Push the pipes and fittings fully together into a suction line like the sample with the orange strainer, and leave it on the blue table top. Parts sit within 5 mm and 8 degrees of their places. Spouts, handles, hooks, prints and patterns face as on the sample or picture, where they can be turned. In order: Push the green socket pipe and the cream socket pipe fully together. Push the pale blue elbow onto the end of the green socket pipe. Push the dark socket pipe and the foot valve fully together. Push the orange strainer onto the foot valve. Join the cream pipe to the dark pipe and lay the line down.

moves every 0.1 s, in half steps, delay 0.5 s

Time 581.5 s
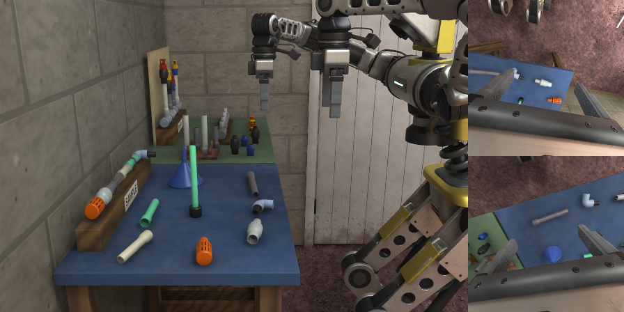C517 R521560556500600500494500400110e561515614 L551549479500600500494500400110e600495425

hold
B504500503
B515500511
B529501522
L496502499 B543501531
R497502497 B552502538
B558502543
B560502544
B558502543
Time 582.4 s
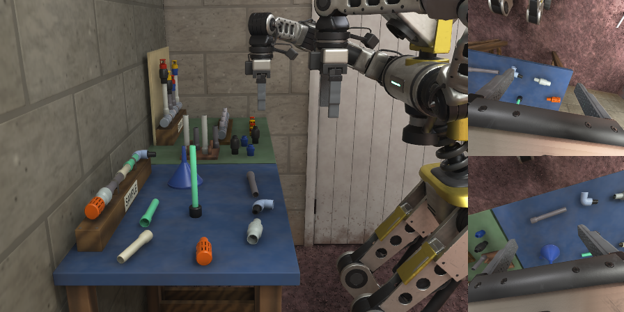C517 R514560552500600500497500400110e553515612 L547549476500600500497500400110e597495425

B551502538
B541502531
B529501522
B514500511
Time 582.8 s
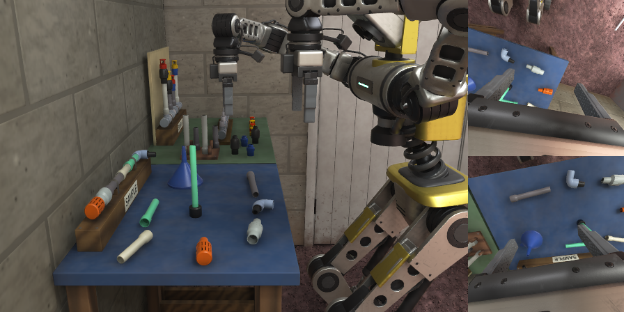C517 R492560539500600500508500400110e528515604 L533549467500600500508500400110e590495422

R503498503
hold
hold
hold
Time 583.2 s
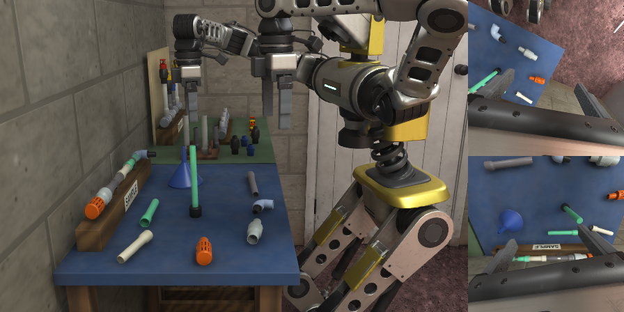C517 R471560523500600500519500402110e498515591 L519549457500600500519500402110e580495417

hold
hold
R495504495501514496460 L505514491499496502460
R489514488500530492460 L508534479499492504460
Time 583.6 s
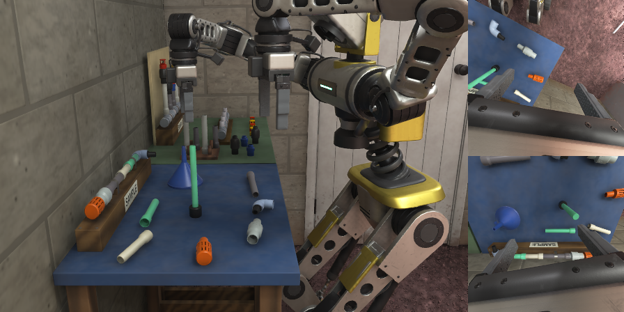C517 R470560522500600500520500402110e493515589 L519549456500600500520500402110e579495417

R479534479500552485460 L513558460498486506460
R469556470499572481466 L519578447498482508463
R464572465496584478500 L523590440497480510500
R465576463491584479500 L523590440497480510500
R471564471492568485500 L519572454496482507500
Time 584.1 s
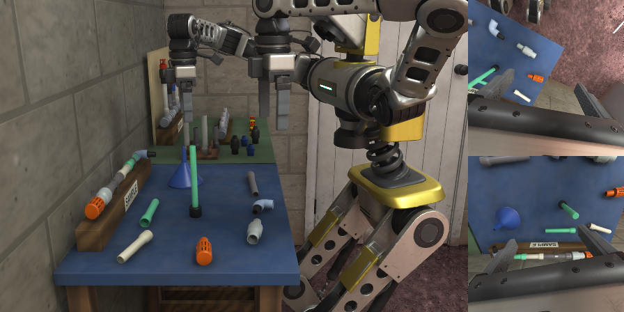C517 R469560522501600500516500401105e493515589 L519550455499600500521500402108e580496416

R477546477493550490500 L516554465496486505500
R480536482491542493500 L513544468497490503500
R480538482491540493500 L513544470497492503500
R477544479490546493500 L511548470496490505500e504666499
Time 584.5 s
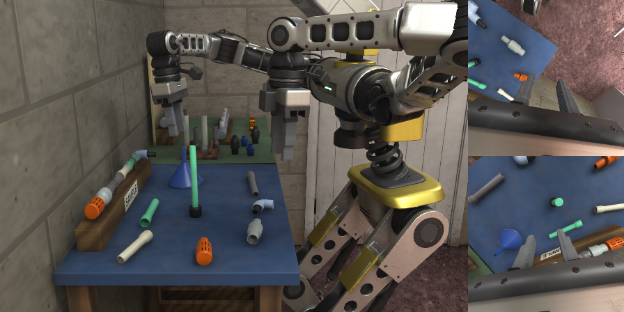C517 R463571516514599495466500406040e490522581 L523566444494600498533500406040e587510407

R474548474488552492500 L510558465496486505500e510662517
R470552473487556494500e498526508 L514564458495484505500e527624530
R466562472485562494500e497528510 L497562466494482507500e528554520
R461570468481570495500 L469560477494480507500
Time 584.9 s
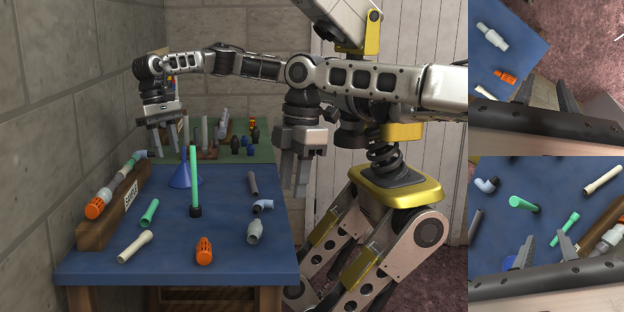C517 R457583510518597482430500429040e489530579 L526579436490599496543501410040e593532401

R469558477484554498500 L458542492495484505500
R486530490494526500500 L464516502496490505500
R495512496498508501500 L471502508497492503500
R497508497498504501500 L473500509498494501500e468472489
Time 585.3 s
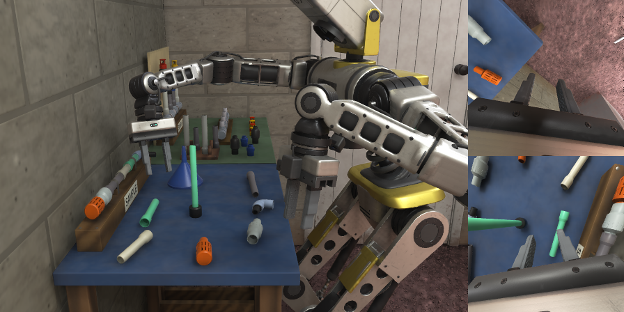C517 R452593505514594468408500460040e488536580 L528591428486599492551501414040e596564404

R496510499498504499500 L473500507499494502500e468498497
R498510499500504500500 L474502509499494502500
R499510498500504500500 L474502511499494502500
R499510498498504499500 L468502512497494503500
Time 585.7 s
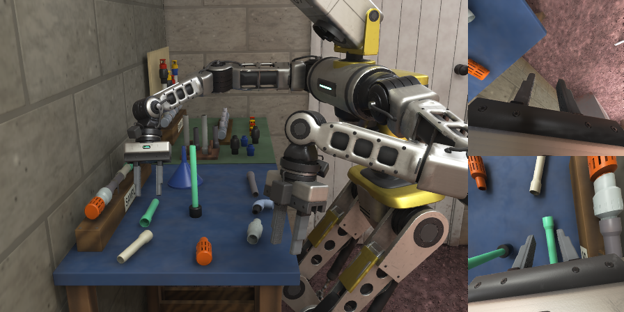C517 R446605500502590455400500497040e487542581 L521600426483598487561500421040e595559402

R498506499 L440502522496488505500e420562527
R498504499500502500500 L409500537494482507500e385548532
L392500542492478506500e375514531
L392500542492478508500e383488533
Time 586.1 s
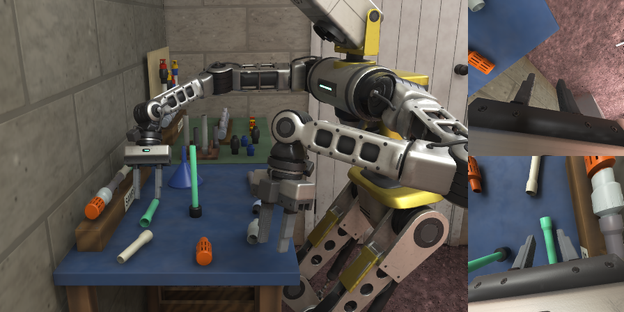C517 R445607500500589454400500500040e487543582 L515601428482597485565500424040e587560402

L393506540492478508500e392474536
L393512540492478508500e396468543
L393514540492478508500e401474555
L395514541492478506500e406478567
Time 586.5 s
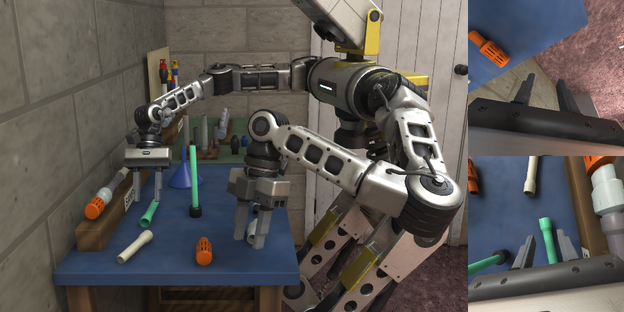C517 R445608499499589454400500502040e487544581 L502601433481596481571500430040e570571407

L395516541492478506500
L395516539492478506500
L404516537492482506500
L418516533495484505500
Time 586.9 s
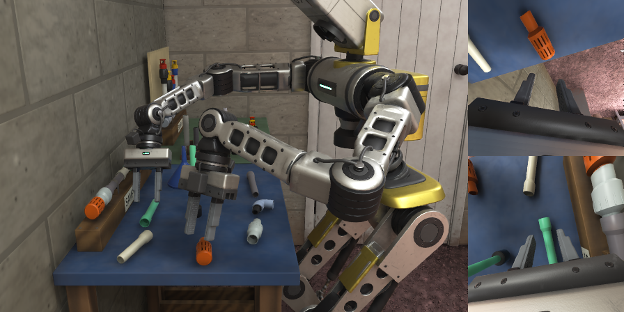C517 R445608499499589454400500503040e487544581 L479602442481594471582499443040e545567415

L448514521497490503500
L474510509499496502500
L491508502
hold
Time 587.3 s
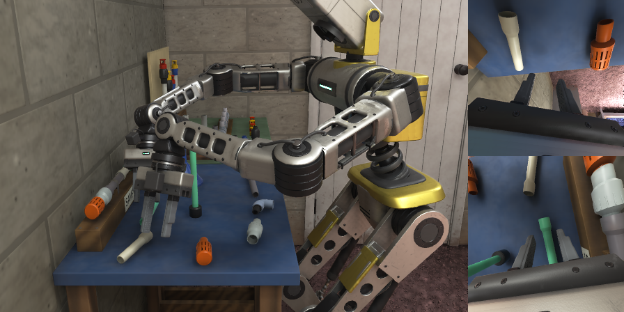C517 R445608499499589454400500502040e487544581 L456605451483591461591499458040e525563433

hold
hold
hold
hold
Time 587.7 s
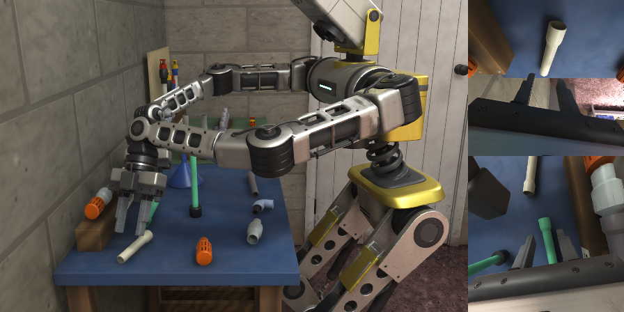C517 R445608499499589454400500502040e487544581 L444607456485589456594499466040e517561447

hold
L502502501
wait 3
R500516500 L498516499
R502532501499498502500 L498532499499500502500
